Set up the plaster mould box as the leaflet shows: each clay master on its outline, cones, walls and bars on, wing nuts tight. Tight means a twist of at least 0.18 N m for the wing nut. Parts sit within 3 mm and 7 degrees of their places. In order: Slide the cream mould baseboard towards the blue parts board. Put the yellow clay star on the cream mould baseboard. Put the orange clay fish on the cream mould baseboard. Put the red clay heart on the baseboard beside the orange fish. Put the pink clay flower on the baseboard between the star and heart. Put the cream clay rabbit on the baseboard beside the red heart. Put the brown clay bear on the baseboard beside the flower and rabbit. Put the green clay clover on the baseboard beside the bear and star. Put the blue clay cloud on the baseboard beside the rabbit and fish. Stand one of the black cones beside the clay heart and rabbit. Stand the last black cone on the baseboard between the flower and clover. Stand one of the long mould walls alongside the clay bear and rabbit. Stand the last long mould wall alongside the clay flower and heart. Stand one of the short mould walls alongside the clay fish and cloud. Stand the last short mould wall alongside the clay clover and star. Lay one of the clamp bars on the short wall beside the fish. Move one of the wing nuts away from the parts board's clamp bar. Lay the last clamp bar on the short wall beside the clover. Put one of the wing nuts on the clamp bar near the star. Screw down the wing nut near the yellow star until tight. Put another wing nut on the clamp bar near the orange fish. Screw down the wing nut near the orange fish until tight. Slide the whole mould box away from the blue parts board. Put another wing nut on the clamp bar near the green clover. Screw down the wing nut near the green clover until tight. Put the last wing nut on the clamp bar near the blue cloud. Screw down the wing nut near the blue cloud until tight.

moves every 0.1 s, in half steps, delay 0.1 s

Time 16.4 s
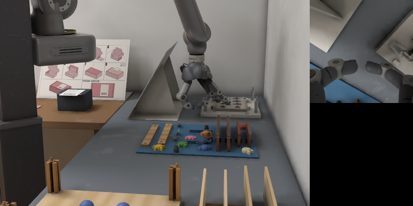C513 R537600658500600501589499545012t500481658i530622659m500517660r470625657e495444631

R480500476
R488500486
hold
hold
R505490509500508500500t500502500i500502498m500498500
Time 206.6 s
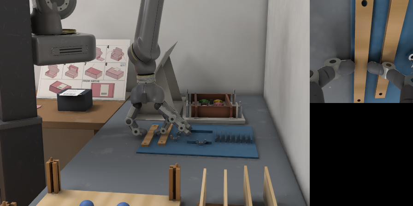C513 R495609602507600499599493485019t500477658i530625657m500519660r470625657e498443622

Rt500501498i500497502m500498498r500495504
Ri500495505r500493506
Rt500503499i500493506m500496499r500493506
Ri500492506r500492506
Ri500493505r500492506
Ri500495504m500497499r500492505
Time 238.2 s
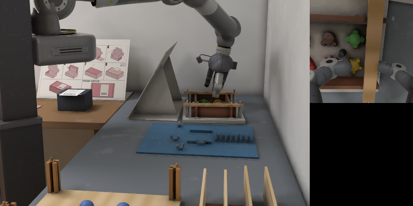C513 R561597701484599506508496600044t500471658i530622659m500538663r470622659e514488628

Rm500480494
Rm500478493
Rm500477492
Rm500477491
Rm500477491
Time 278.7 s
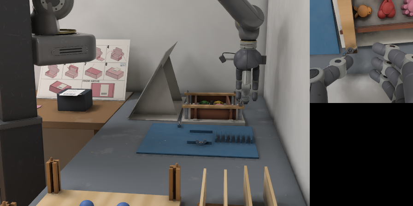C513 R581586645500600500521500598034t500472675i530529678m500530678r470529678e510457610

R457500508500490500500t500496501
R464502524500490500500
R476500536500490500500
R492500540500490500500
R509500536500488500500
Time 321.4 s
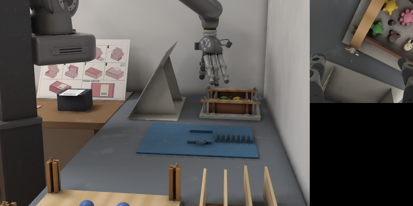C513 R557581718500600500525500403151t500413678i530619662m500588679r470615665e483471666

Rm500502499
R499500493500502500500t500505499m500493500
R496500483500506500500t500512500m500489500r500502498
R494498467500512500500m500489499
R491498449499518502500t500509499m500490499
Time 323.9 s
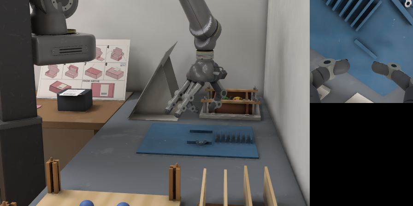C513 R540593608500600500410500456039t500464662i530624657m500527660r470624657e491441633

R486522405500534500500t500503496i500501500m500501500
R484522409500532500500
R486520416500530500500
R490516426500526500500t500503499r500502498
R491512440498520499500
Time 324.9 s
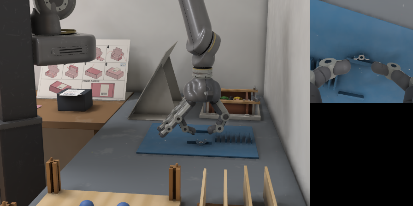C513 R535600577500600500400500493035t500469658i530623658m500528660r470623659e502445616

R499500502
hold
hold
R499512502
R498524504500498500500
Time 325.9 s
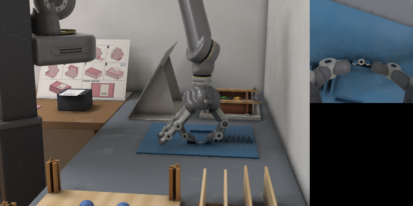C513 R535606578500600500400500492035t500469658i530623658m500528660r470623659e505450615

R501498498t500503500m500497500r500502498
Rt500505500m500495500
hold
Rt500504500m500495500
Rt500503500m500495500
Rt500499500m500499500
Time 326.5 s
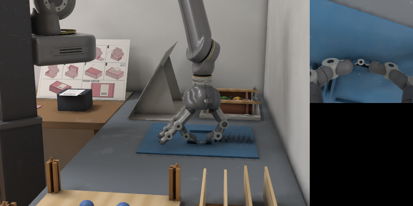C513 R535605578500600500400500492026t500473659i530623658m500523660r470622660e505449614

Rt500500499i500499501m500498499r500499500
Ri500496503r500498502
Rt500502499i500495504m500496499r500497502
Ri500496503r500499501
Ri500494504
Ri500494504
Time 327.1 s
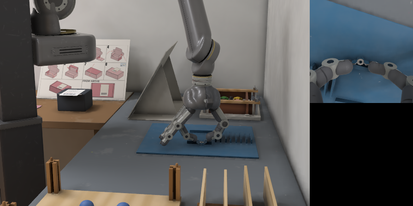C513 R535606578500600500400500492026t500473658i530618662m500522660r470615665e505449614

Ri500494504r500501499
Ri500496503
hold
Rr500499501
Rr500497502
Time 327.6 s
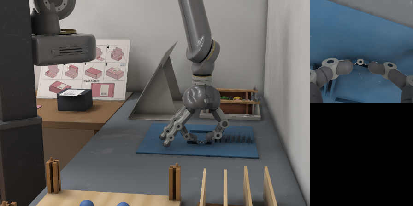C513 R535605578500600500400500492026t500473658i530611668m500522660r470617664e505449614

R501498498r500498501
R500488500
R498476499500498500500r500498501
R498462490500486500500r500496502
R496456479500470500500
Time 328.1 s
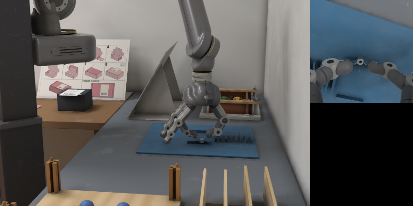C513 R534600577500600500401500487025t500473658i530611668m500522660r470612666e502446615

R495466461500446500500
R493484449500426500500
R491510449500428500500
R494528458502442501500
R497532477502466501500
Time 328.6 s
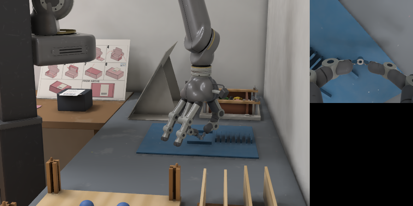C513 R533599565500600500425500434025t500473658i530611668m500522660r470610668e502442598

R499526491500486500500
R498514499
hold
R500500500
hold
hold
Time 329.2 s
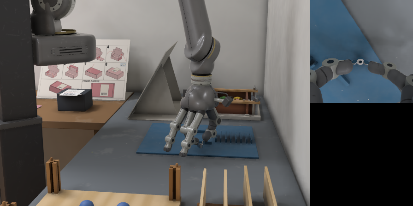C513 R533603564500600500429500429025t500473658i530611668m500522660r470610668e504444595

R498504499499500502500
R499510497497500503500
R501512498
R500512500
hold
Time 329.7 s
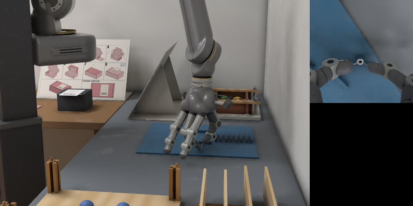C513 R532605564499600499429498429025t500473658i530611668m500522660r470610668e505447596

R498502499
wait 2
Rm500498499
Rt500501500m500499500
Rt500499500m500501500
Rt500497500m500502500
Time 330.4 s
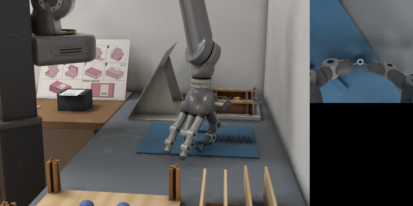C513 R532605564499600499429498429025t500473658i530611668m500522660r470610668e505447596

Rt500496500m500504500
Rt500496500i500504497m500506500r500504497
Rt500498500i500509494r500509494
Ri500511492r500509494
Ri500509493r500508494
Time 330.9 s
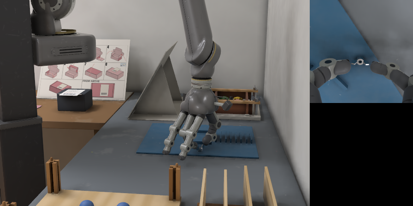C513 R532605564499600499429498429035t500469658i530617663m500527660r470616664e505447596

Ri500505496r500507495
Rt500501500i500503497
Rr500503497
Ri500503497r500501499
hold
hold
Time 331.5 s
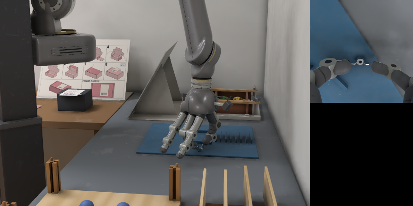C513 R532605564499600499429498429035t500469658i530622660m500528660r470625657e505447596

R502484501
R502470501
R502464501501500498500
R502468501502500496500
R500480500
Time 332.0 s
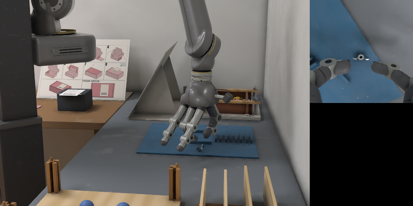C513 R533598564500600499429500429035t500470658i530622659m500528660r470625657e502441597

hold
hold
hold
Rt500499500m500501500
Rt500493507i500499500m500507506r500495504
Rt500475518i500492506m500527517r500485512
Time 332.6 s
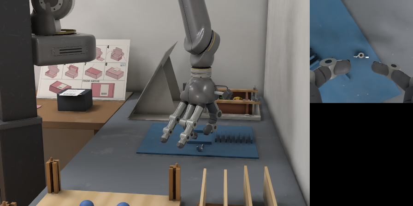C513 R533598564500600500429500429038t500468659i530621660m500530662r470624657e501441597

Rt500452520i500481513m500548519r500474517
Rt500450512i500475514m500552511r500472517
Rm500535501r500479511
Rt500482498
Rt500490497i500497500m500505498
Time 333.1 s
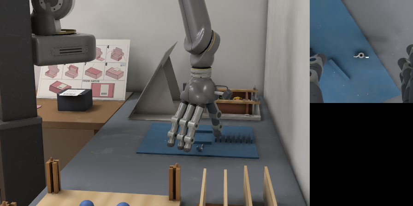C513 R533598564500600500429500429151t500414678i530592678m500588679r470592677e501441597

Rm500503499
Rt500501498i500495500m500496499r500495500
Rt500511499i500487500m500488500r500487500
R500502500i500488500m500488500r500488500
Rt500510500i500488500m500488500r500489500
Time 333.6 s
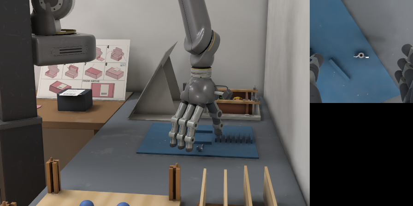C513 R533598564500600500429500429137t500418676i530580678m500579678r470580678e501441597

Rt500507500i500488500m500488500r500489500
Rt500507500i500488500m500488500r500489500
Rt500506500i500488500m500488500r500489500
Rt500507500i500488500m500488500r500489500
Rt500507500i500488500m500488500r500489500
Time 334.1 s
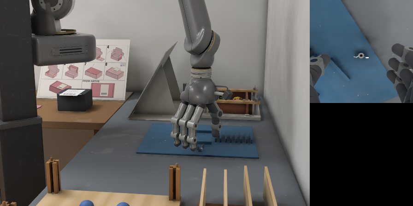C513 R533598564500600500429500429110t500428676i530562678m500561678r470564678e501441597

Rt500508500i500488500m500488500r500489500
Rt500509500i500488500m500488500r500488500
Rt500510500i500488500m500488500r500488500
Rt500511500i500488500m500488500r500488500
Rt500511499i500488500m500488500r500488500
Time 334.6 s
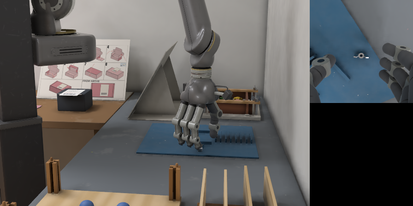C513 R533598564500600500429500429084t500438676i530546678m500545678r470548678e501441597

Rt500511500i500488500m500488500r500488500
Rt500510500i500495500m500495500r500489500
Rt500512500i500495500m500495500r500495500
Rt500512500i500497500r500495500
Rt500512500i500497500
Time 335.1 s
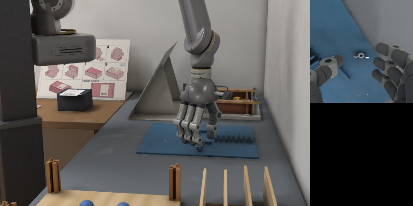C513 R533598564500600500429500429054t500455676i530533678m500533678r470534678e501441597

Rt500501500i500499500r500498500
Rt500503499i500497499m500498499r500497499
Rt500505500i500499500m500499500r500500499
Rm500500501r500500499
Rt500505500m500501500r500501500
Rt500502500i500499500m500499500r500499501
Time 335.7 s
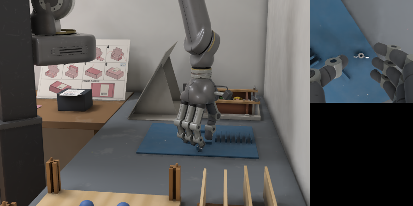C513 R533598564500600500429500429045t500463676i530531678m500531678r470531677e501441597

Rt500502500i500501500m500500499r500500501
Ri500501500
Rm500501500
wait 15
R500502500
R499514502
R499524502502500501500
R500526500
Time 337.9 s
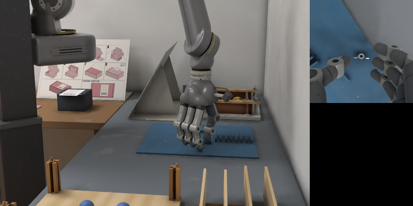C513 R533601564500600500429500429042t500466676i530532678m500532678r470531678e503443596

R498524499
hold
R500504500
R500500500
hold
Rt500505500i500496500m500496500r500495500
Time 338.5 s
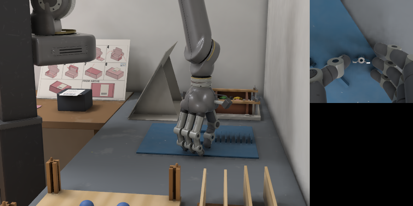C513 R532604564500600500429500429042t500466676i530532678m500532678r470531678e504445595

Rt500511500i500489500m500489500
Rt500506500r500494500
Rt500506500i500495500m500495500r500494500
Rt500500499i500497500m500501500r500494500
Rt500504499i500499500m500497499r500499500
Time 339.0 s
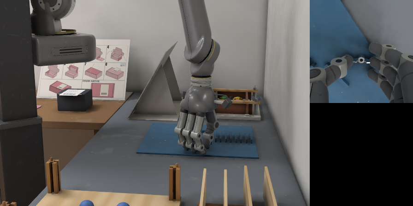C513 R532604564500600500429500429030t500472676i530523678m500526679r470523678e504445595

Rt500505498i500499499r500501499
hold
Rt500505499i500499500m500495499
Rm500494499
Rr500499500
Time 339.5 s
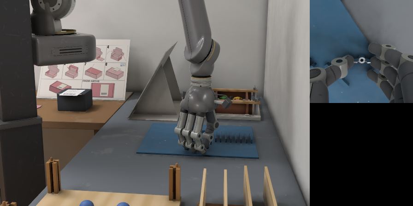C513 R532604564500600500429500429029t500474676i530521678m500527679r470524677e504445595

R500498500
R501486503
R502472510500496500500
R504460536500478500500
R509458567500460500500
R514468595498444499500
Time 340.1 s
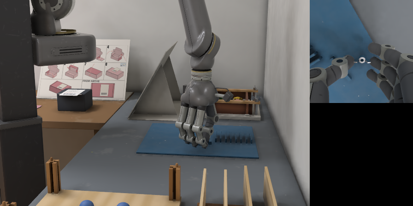C513 R533597570500600501438501422029t500474676i530521678m500527679r470523677e499439601

R516480615498432499500e475478554
R517484623498426499500e477484553
R518482621498426499500
R516484622500428500500
R516484622500428500500
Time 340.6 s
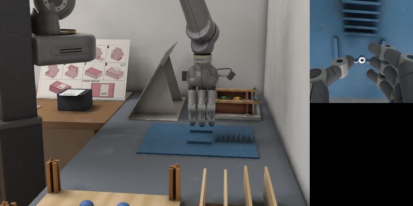C513 R538591602501600499500499400029t500474676i530521678m500527679r470523677e493434617

R518482621498428499500
R518482621498428499500
R518484623501428498500
R518484621501428498500
R518484621498428499500
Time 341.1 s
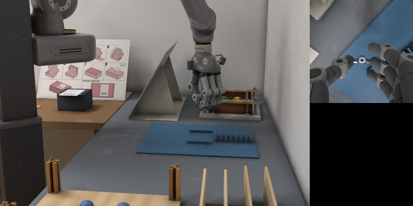C513 R543587636503600499565498424029t500474676i530521678m500527679r470523677e487435630

R516484620498430499500
R514486606498436499500
R513488588498448499500
R509490560500464500500
R505494535500478500500
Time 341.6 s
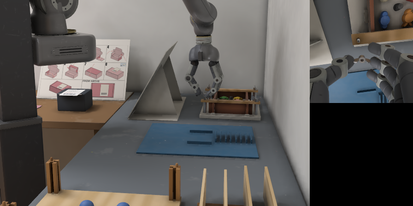C513 R547583665504600499596496474029t500474676i530521678m500527679r470523677e486439638

R503498514501490498500
hold
R500500500
hold
R500500500500500500500
R498504506498498499500
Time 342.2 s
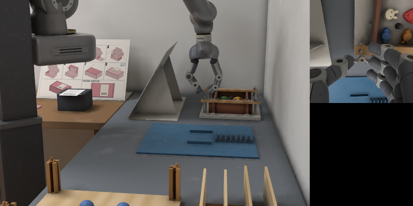C513 R547582668504600499598495481029t500474676i530521678m500527679r470523677e486439639

R496510514496496498500
R497510512496498498500
R498508504
R501506498
R501506498
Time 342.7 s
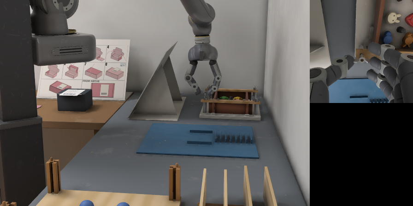C513 R547584670505600497598494482029t500474676i530521678m500527679r470523677e486441642

R500504500
R500504500
R500504500
R500504500
R500502500
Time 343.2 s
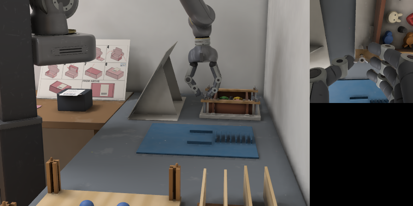C513 R547586670505600497598494482029t500474676i530521678m500527679r470523677e486442642

hold
hold
R500502500
R500504500
R500506500
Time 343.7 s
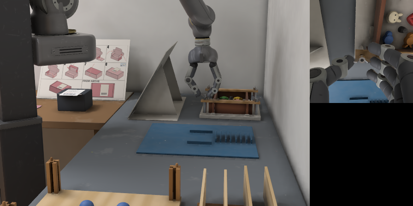C513 R547586670505600497598494482029t500474676i530521678m500527679r470523677e486442642

R501506498
hold
hold
hold
Rt500502499m500495498
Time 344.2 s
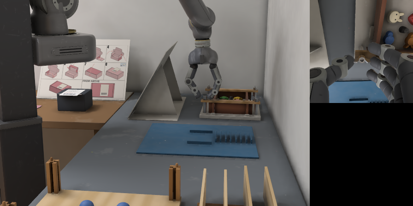C513 R547587669505600497598494482031t500473676i530521678m500528679r470523677e487443642

Rt500501500m500498499
Rt500499500i500501500m500501500r500501500
Rt500498500i500503500m500502500r500503500
Rt500496500i500504500m500503500r500504500
Rt500496500i500505500m500504500r500504500
Ri500506500m500502500
Rm500500499r500502500
hold
R503498499502500505500m500499499
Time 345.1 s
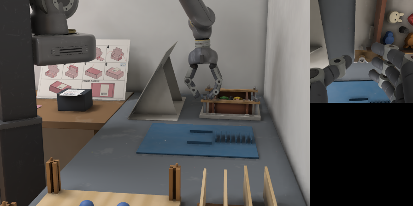C513 R547587669505600497598494482038t500469676i530528678m500531679r470527677e487442642

R506494496506500511500m500499500r500501501
R506494481505500509500
R504496465
R514498467499496502500
R527498477500490500500
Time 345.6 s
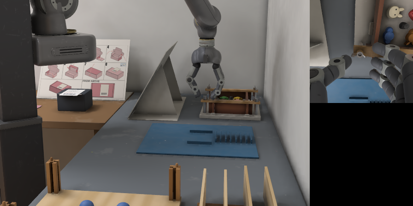C513 R548586665500600500598500482037t500469676i530529678m500529678r470529678e490442637

R521500496500490500500
R504500517500490500500
R490500533500488500500
R490500539500488500500
R501500539500490500500
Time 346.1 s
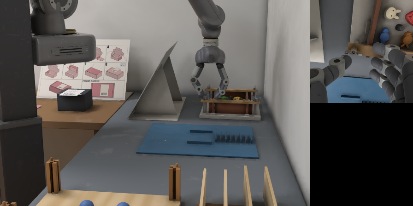C513 R551586667500600500600500493037t500469676i530529678m500529678r470529678e492444637

R513500540500490500500
R526500531500490500500
R536502517500490500500
R540500497501490498500t500501499
R534500482501488498500t500502499
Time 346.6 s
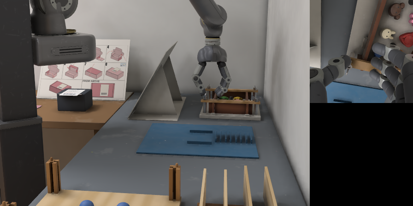C513 R555586675499600499600501502039t500467676i530529678m500529678r470529678e494449640

R523500471500488500500
R510500465500490500500t500503499
R491502464500490500500
R476502470500488500500
R466500483500488500500
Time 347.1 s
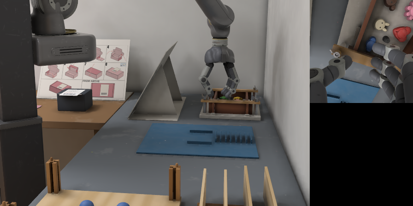C513 R560586668500600499599500513035t500470675i530529678m500529678r470529678e497449635

R460500496500490500500t500498501
R462500512500490500500
R469500528500488500500t500496502
R483502541500488500500
R496502544499490502500t500496501
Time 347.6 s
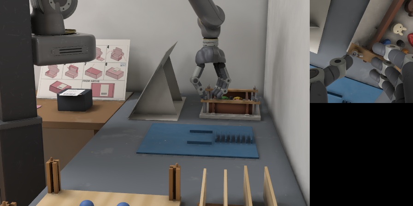C513 R551586668500600500597500524035t500471675i530529678m500529678r470529678e493444635

R513500540499490502500
R528500531500490500500
R535500515501490498500
R537500500501490498500t500502500
R533500484500490500500
